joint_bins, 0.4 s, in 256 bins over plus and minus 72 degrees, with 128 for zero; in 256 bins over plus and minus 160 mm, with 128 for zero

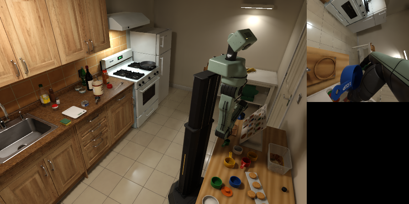R joints -99 2 114 16 -69 -68, -41 525 1045, 24 52 -82, -91 41 -1, 57, tips 20 7 149, 20 113 151, 8 55 76, -14 51 68. Torso joints 821. Base. Camera 640 -1076 2085, -68 52 -52, 61 80 1

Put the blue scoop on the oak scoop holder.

119 121 115 123 150 132 93 128 128 128 128 128 128 128 128 128 128 128 128 128 128 128 128
